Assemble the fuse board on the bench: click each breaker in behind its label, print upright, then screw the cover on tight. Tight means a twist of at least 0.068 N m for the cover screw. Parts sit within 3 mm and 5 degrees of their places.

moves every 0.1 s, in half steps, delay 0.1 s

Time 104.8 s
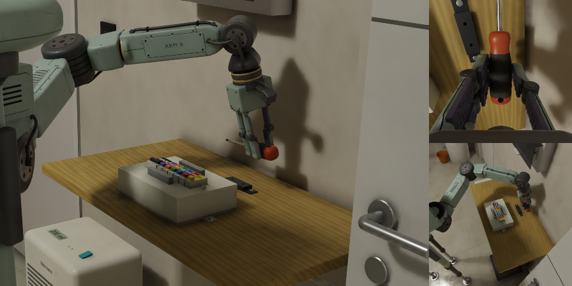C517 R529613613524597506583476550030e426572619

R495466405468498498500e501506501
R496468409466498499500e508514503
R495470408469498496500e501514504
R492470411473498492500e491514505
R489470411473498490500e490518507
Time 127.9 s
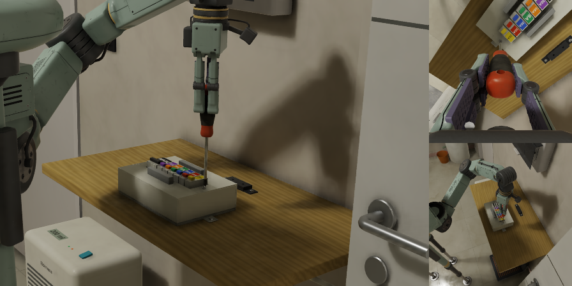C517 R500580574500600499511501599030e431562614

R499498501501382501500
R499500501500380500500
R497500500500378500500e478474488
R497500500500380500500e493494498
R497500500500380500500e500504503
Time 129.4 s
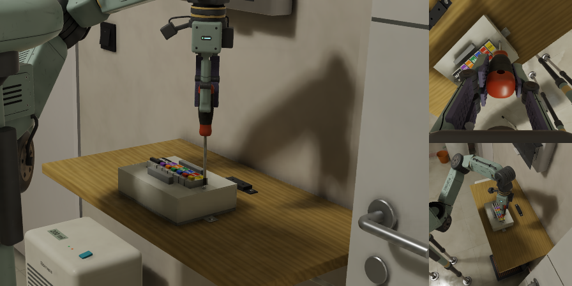C517 R499580574500600499507499400030e422551610

R501500499499380501500e501500499
R501500499500378500500e501498499
R503500500501380501500e504502502
R503508500500402500500e503504503
R503516500500426500500e500508506
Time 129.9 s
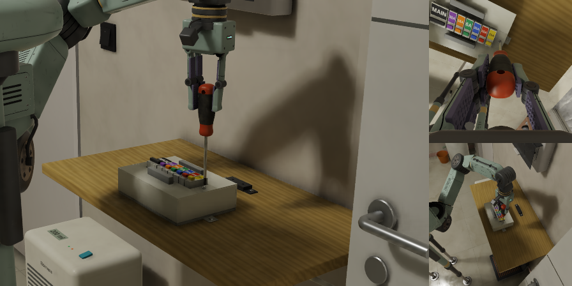C517 R500580573500600499592500460030e423551610

R500512500500458500500e501508504
hold
hold
hold
R500502500
R500496500
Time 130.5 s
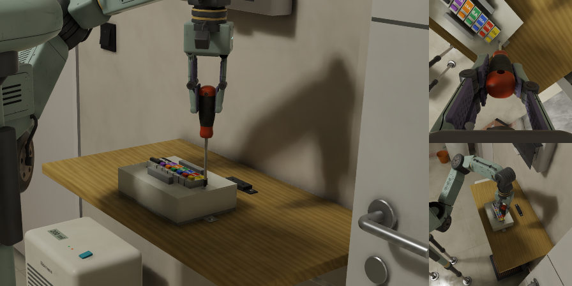C517 R500581573501600500599499485030e423552610

R499496501
hold
R499502501
R500506500
R500510500
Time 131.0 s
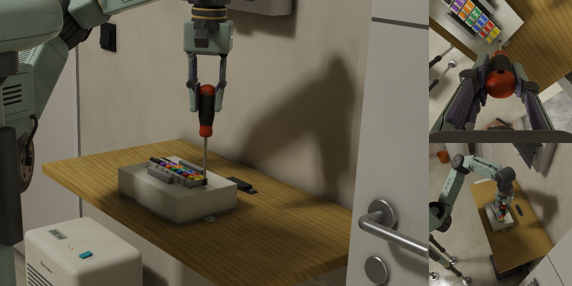C517 R499580574500600499599500485030e423552610

R500510500
R500508500
hold
hold
R500508500499548501500
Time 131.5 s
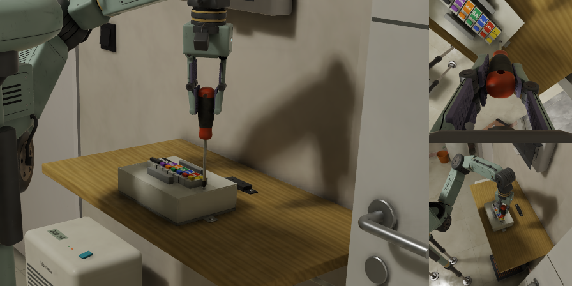C517 R499581574500600500599500485030e423552611

R500508500500596500500e531552523
R499508501499616499500e528548520
R499510501497618500500e511526512
R499510501499620499500e503514506
R500510500500622500500e500508503
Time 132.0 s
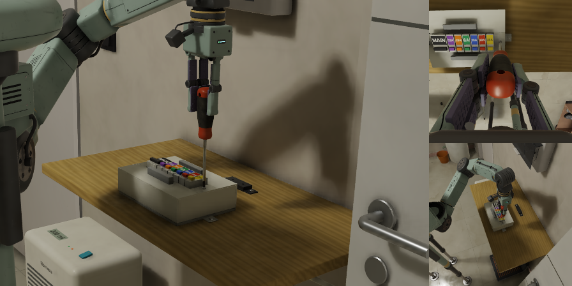C517 R499582574500600500551500414030e428560614

R501510501500620500500e496502501
R500510503500618500500e498506504
R500510503499618499500e500510506
R501510501499620499500e497504503
R501510501500622500500e494500500
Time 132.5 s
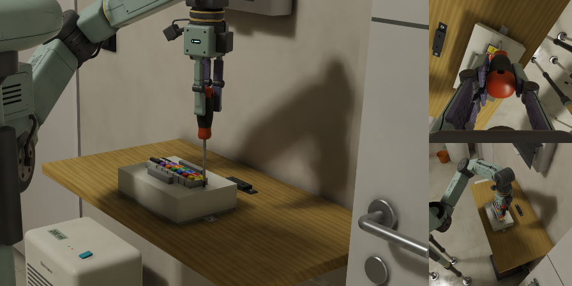C517 R499582574501600500447500415030e428560614

R501510501500620500500e499504501
R501510501497618500500e497504503
R503510503497618500500e501510504
R501510501500620500500e503508503
R503510500500620500500e499502501
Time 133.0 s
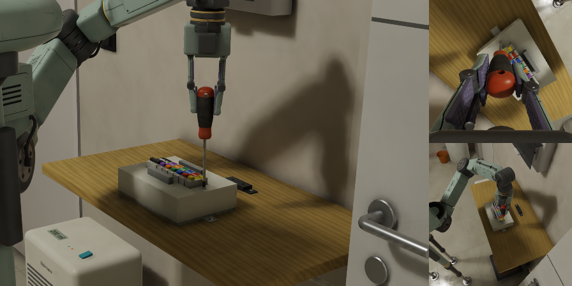C517 R499582574501600500400501508030e428560614

R503510500500620500500e500504503
R503510500499620501500e500506503
R503510500499620501500e503508503
R501510499500620500500e518530510
R501510499499618499500e521532510
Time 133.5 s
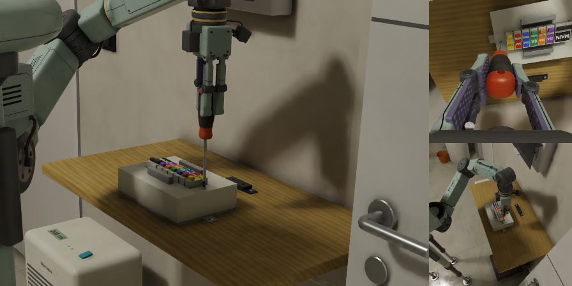C517 R499582574500600500461500592030e428560614

R501508501499612501500e511518506
R501502501e500500500
R500494500499502501500e492484494
R500492500499442501500e478464488
R499494501500402500500e464448482
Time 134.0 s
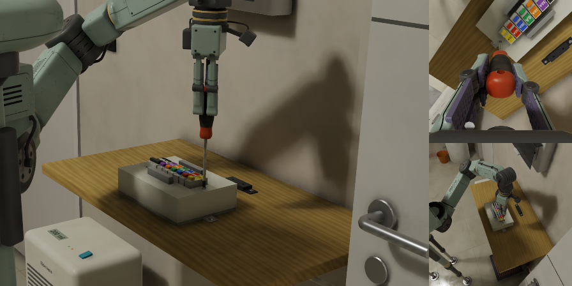C517 R500581574500600499511501599030e430562615

R499498501500382500500e455442476
R499500501500382500500e468458481
R499500501500380500500e486482491
R497500500500380500500e496496498
R497500500499376501500e494494497
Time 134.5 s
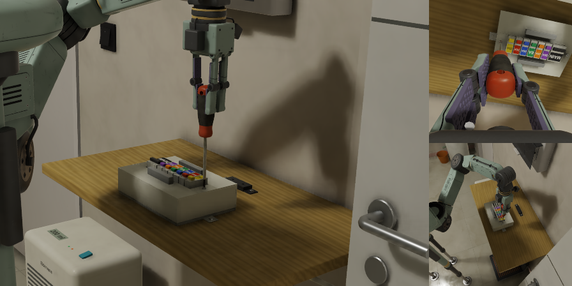C517 R499581574500600499418501557030e422552610

R497498500499380501500e497494497
R500498500500378503500e500498500
R500500500501378501500e503502500
R499500499501378501500e500502500
R499500499500380500500e499500499
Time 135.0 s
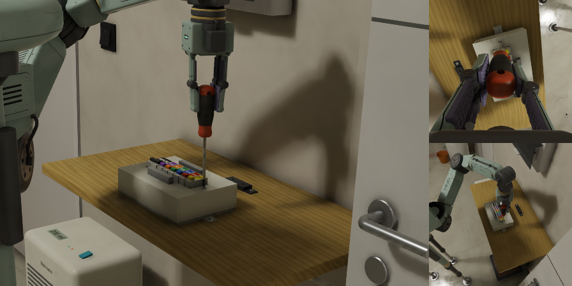C517 R499581574500600500413500450030e422551610

R500500497500378500500e499498499
R500500497499380501500e500498500
R500500497499380501500e503500500
R501500499499380501500e504502502
R501500499500378500500e504504502
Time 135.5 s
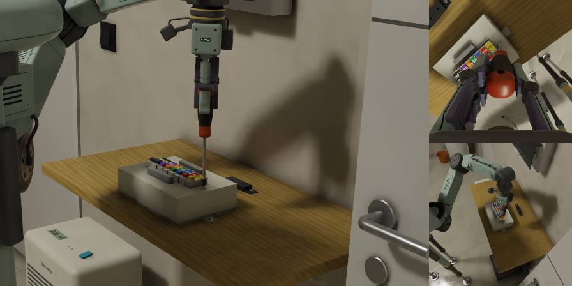C517 R499581574500600499507499400030e422550610

R501500499501380501500e501498499
R501500499500380503500e501498499
R503500500499382501500e504504502
R501508501500402500500e507516510
R500516500500426500500e505518511
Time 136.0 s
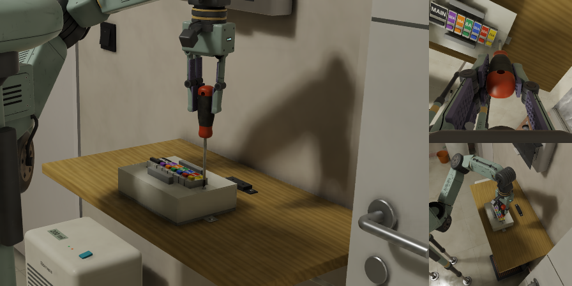C517 R499581574500600499592500460030e422551610

R500512500500458500500e503510506
R500510500
hold
hold
R500510500500550500500
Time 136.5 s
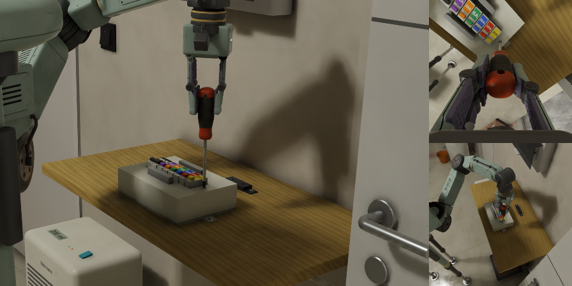C517 R499582574500600500599499485030e423553611

R500510500500598500500
R499510501499618501500e529548519
R499510501497618500500e510524510
R499510501499622499500e498508504
R499510501500622500500e499502501
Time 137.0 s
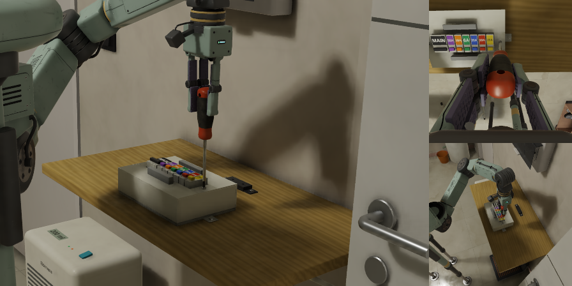C517 R499582574501600500551499414030e428560614

R499510501500620500500e497504503
R499510501500622500500e496502501
R500510503500624500500e501508504
R501510501499622501500e501508504
R501510501499622501500e499502501
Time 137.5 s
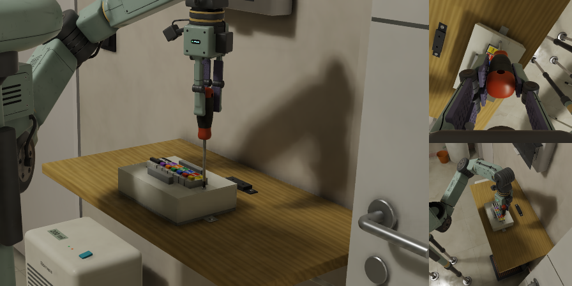C517 R499582574501600500447500415030e428560614

R501510501500622500500e497506503
R501510501499624499500e497506503
R501510501499622501500e497504503
R501510501500620500500e500504503
R501510501500620500500e500504503
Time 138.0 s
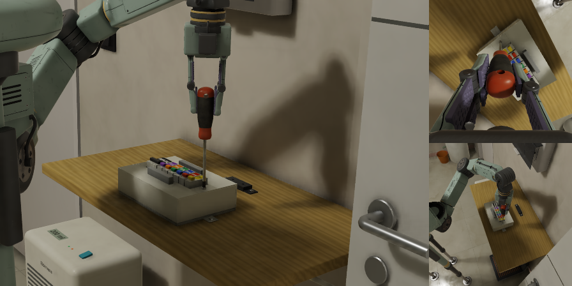C517 R499582574500600500400500508030e428560614

R501510501499622501500e497500500
R503510500499620501500e501506501
R501510499500620500500e508516506
R501510499500622500500e521532510
R501510499499622501500e517528509
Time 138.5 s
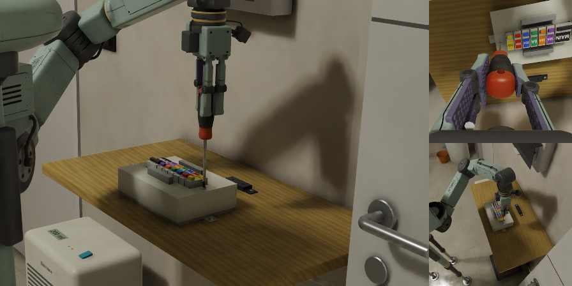C517 R499582574501600500461500592030e429561614

R501508501499614501500e507514504
R500502500e497498500
R500494500499504501500e493486496
R500492500499444501500e478466488
R499494501500402500500e464448482
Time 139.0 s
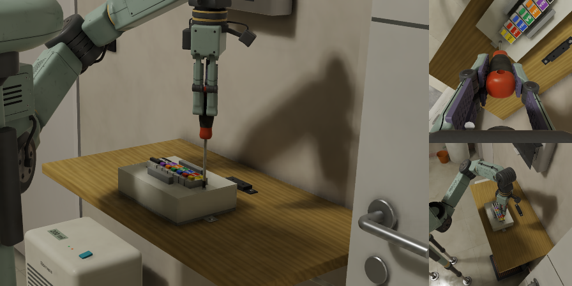C517 R500581574500600499512501599030e430562615

R497498503501382501500e455440476
R499500501500378500500e468456481
R499500501500378500500e483482491
R497500500500378500500e490490496
R497500500499378501500e493492496
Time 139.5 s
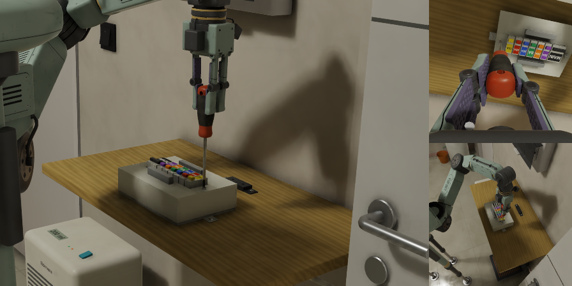C517 R499581575500600499418501557030e422552610

R499498499499378501500e499498499
R499500499501378501500e504504502
R499500499501378501500e501502501
R499500499500378500500e500500500
R499498499499380501500e500498500
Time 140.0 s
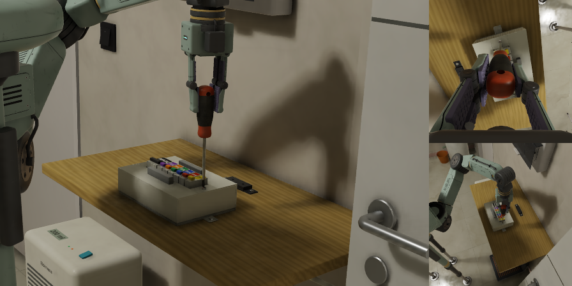C517 R499581574500600500413500451030e422551610

R501500499499378501500e501498499
R501500499500378500500e501498499
R500500497501380501500e503502500
R500500497499380501500e504502502
R501500499499380501500e504504502
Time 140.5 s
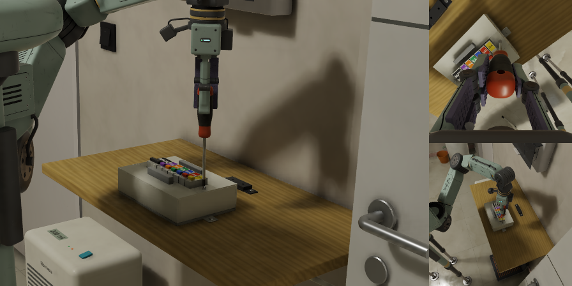C517 R499581574500600500507500400030e422551610

R501500501500378500500e499498499
R503500500501380501500e501498499
R501500499500382500500e504504502
R501508499500404500500e508516509
R500516500499428501500e507518510
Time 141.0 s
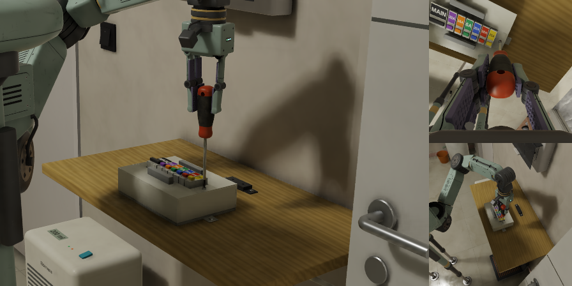C517 R499581574501600500591499459030e422551610

R500512500499458501500e503510506
R500510500499484501500
hold
hold
R500510500500550500500
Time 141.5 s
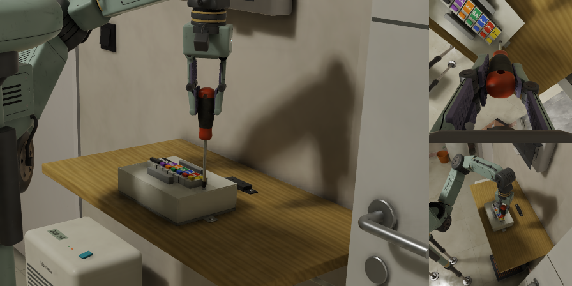C517 R499582574500600500599500485030e423553611

R499510501500600500500
R499510501499620501500e531550520
R499510501499620501500e510522510
R499510501500620500500e498506504
R499510501500616500500e494502503
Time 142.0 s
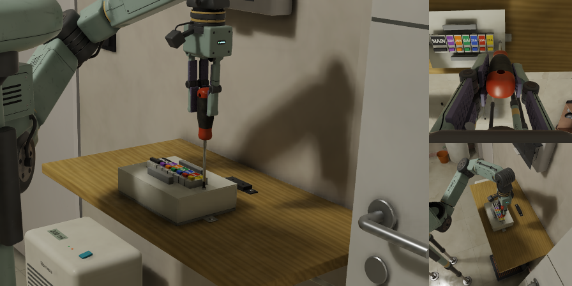C517 R499582574500600500551499414030e428560614

R499510501500590500500e500508503
R501500501500470500500e501502501
R503500500
hold
hold
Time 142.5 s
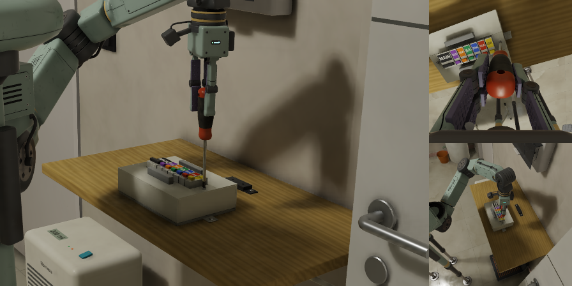C517 R499582574500600499535499406030e428560614

hold
R500504500
R500506500501502499500
R500508500500516500500
R500508500500530500500e497502500
R500508500500536500500e490494498
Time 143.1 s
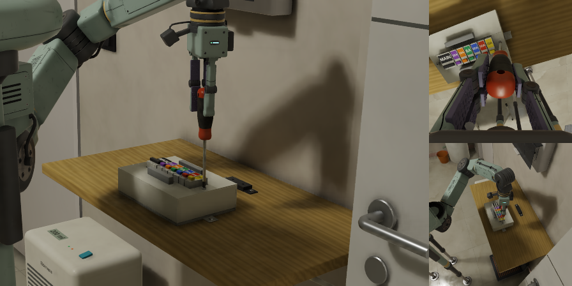C517 R499582574500600500531500405030e429561615

R500508500500538500500e496500501
R501508501500544500500e500506503
R501508501500550500500e496500501
R501508501500556500500e500506503
R500508500500566500500e500506503
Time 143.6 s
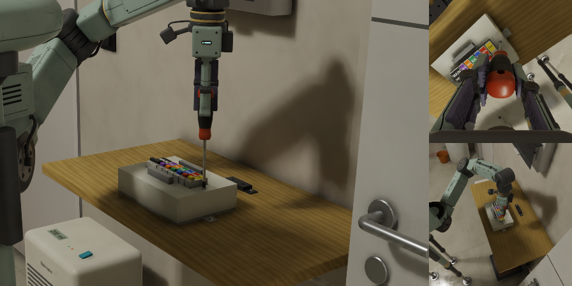C517 R499582574500600500495500400030e428559614

R500508503500582500500e501510504
R500508503500596500500e498506504
R501508501500608500500e496502501
R501508501501616499500e500506503
R501508501501624499500e501508504
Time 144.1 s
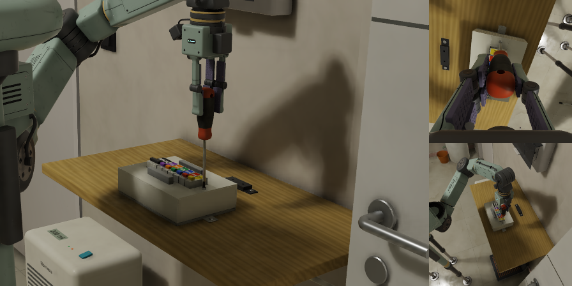C517 R499582574500600500429500430030e427560614

R501508501500626500500e500506503
R501508501500626500500e499504501
R501508501500626500500e499504501
R503508500500630500500e504510504
R503508500501628499500e507512504
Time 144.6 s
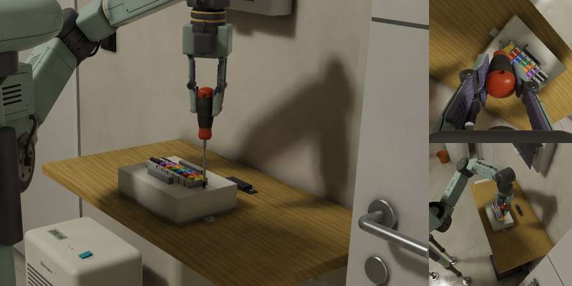C517 R499582575500600500404500529030e427559614

R501508499501630499500e504510504
R501508499501632499500e500504503
R501508499500632500500e508514506
R501508499500624500500e524534510
R501508499500582500500e522532509
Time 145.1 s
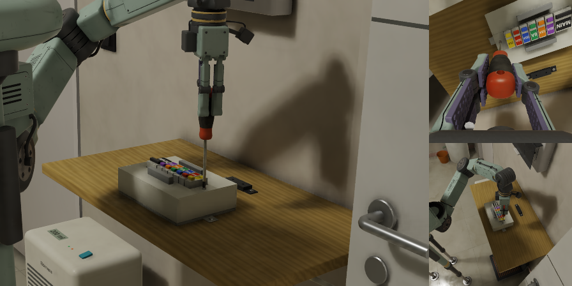C517 R499582574501600500480500598030e428560614

R500508500500542500500
R500508500
hold
hold
R500506500500506500500
R500502500500498500500
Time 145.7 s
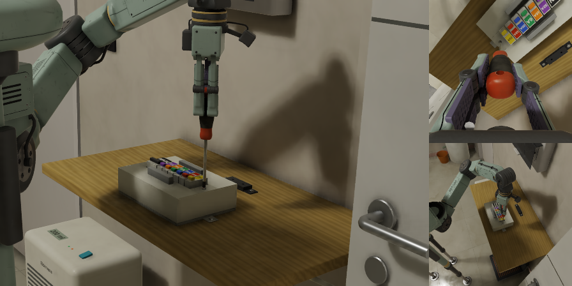C517 R500582574500600499510501600030e431563615

R500496500500494500500
R500490500500494500500
R500488500
hold
hold
